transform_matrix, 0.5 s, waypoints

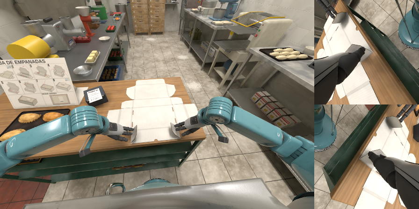R 356 -228 77, 18 -51 -84, 29 85 -45, 29, tips 55 104 74, 27 143 96, 5 153 103. L 354 197 78, 17 51 -84, -30 84 45, 28, tips 55 -104 74, 26 -140 101, 5 -154 102. Base. Camera 121 -7 558, 65 -6 -76, -9 -100 0
right matrix: -0.940 0.287 0.183 0.356 0.159 0.847 -0.508 -0.228 -0.301 -0.448 -0.842 0.077; gripper: 0.029; thumb: 0.055 0.104 0.074; index: 0.027 0.143 0.096; middle: 0.005 0.153 0.103
left matrix: -0.940 -0.295 0.172 0.354 -0.171 0.843 0.510 0.197 -0.296 0.450 -0.843 0.078; gripper: 0.028; thumb: 0.055 -0.104 0.074; index: 0.026 -0.140 0.101; middle: 0.005 -0.154 0.102
base: 0.000 0.000 0.000

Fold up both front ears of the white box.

right matrix: -0.937 0.305 0.174 0.353 0.157 0.807 -0.569 -0.198 -0.313 -0.506 -0.804 0.060; gripper: 0.031; index: 0.027 0.144 0.096; middle: 0.005 0.155 0.097
left matrix: -0.936 -0.312 0.164 0.351 -0.170 0.807 0.565 0.167 -0.309 0.501 -0.808 0.060; gripper: 0.031; index: 0.027 -0.143 0.097; middle: 0.005 -0.156 0.097
